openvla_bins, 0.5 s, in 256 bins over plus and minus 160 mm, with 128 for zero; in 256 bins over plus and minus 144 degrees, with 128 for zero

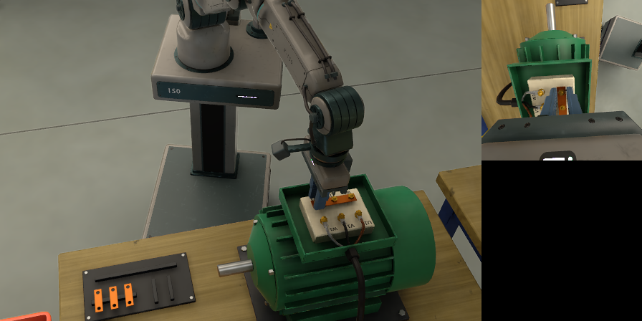R 145 71 1075, -4 68 74, -25 -72 65, 18. Camera 1128, 3 -67 -74

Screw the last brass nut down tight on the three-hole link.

128 128 128 129 113 112 41
